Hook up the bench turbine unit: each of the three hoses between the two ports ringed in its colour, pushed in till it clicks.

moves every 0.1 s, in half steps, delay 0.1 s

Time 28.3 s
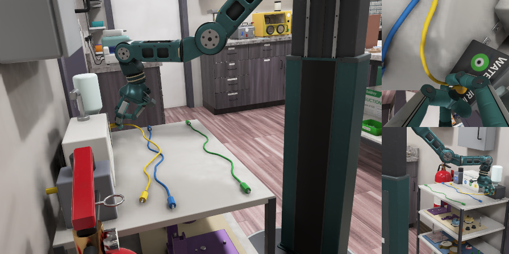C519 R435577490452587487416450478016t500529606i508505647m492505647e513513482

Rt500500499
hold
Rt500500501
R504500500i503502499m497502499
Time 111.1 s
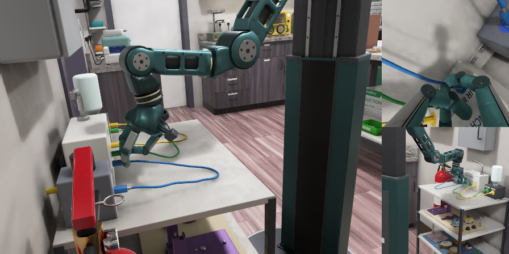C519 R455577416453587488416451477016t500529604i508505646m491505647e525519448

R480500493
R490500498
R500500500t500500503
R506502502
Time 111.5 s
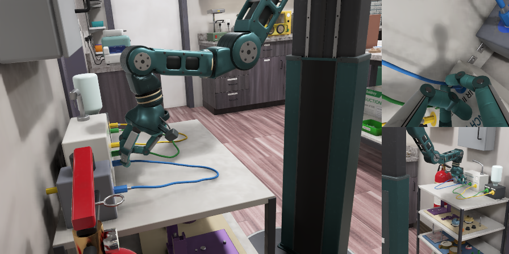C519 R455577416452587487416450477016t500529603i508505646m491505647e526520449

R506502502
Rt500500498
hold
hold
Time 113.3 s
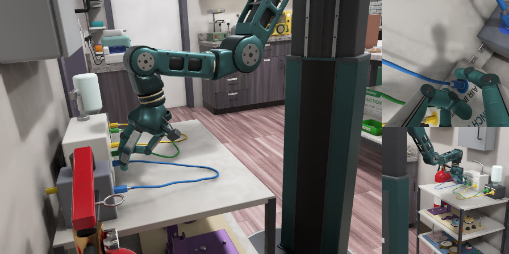C519 R456577416452587487416450477039t500529604i524514652m476514653e528522450

R538460509493500526500t500500502
R552452514493500532500
R567452518493500532500
R575454519493500528500
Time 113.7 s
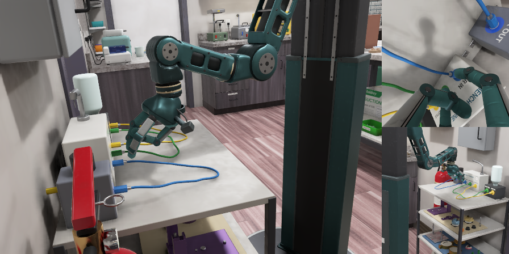C519 R463569418438577483426436480039t500529606i524514652m476514653e542529455

R579460521493500526500
R577464521493500524500
R563472518495500520500
R544478512495500516500
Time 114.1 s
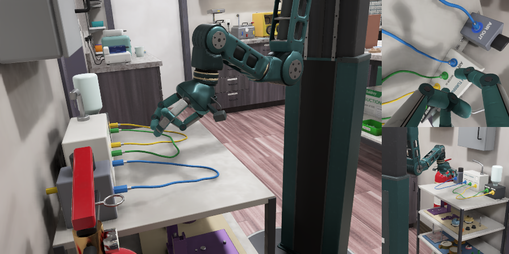C519 R478559422425562480440422484039t500529606i524514652m476514653e562535465

R522490505
R506498500
hold
hold
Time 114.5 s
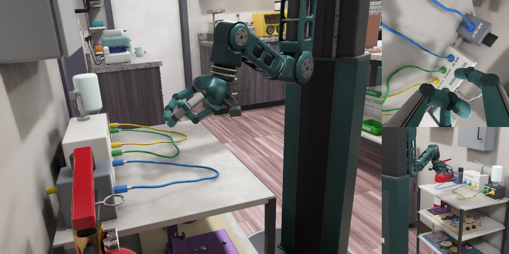C519 R484556424420556478445417485039t500529606i524514652m476514653e569536470

hold
R502500502500500502500
hold
R500500500
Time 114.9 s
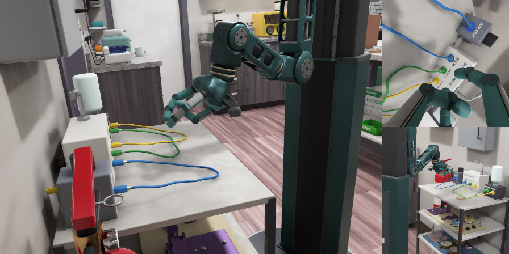C519 R484556424420556478446417485039t500529606i524514652m476514653e569536470

hold
hold
hold
hold
hold
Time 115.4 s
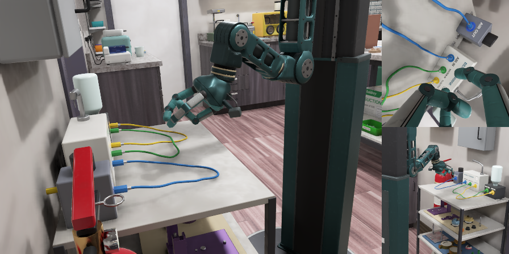C519 R484556424420556478446417485039t500529606i524514652m476514653e569536470

hold
hold
hold
hold
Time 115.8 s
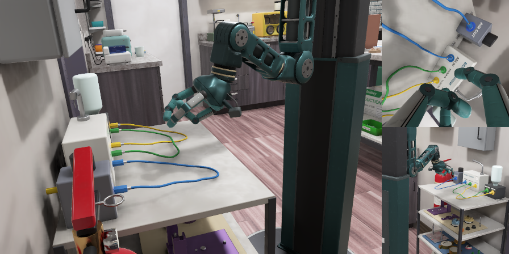C519 R484556424420556478446417485039t500529606i524514652m476514653e569536470

done
